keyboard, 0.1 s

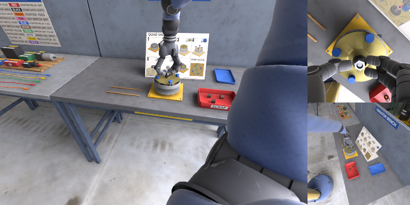R 77 368 710, 0 100 0, 87 0 49, 27, tips 0 -26 159, 15 24 160, -15 23 160. Base. Head -43 39. Camera 483, 0 63 78, 100 0 0

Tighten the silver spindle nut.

> q3 x1
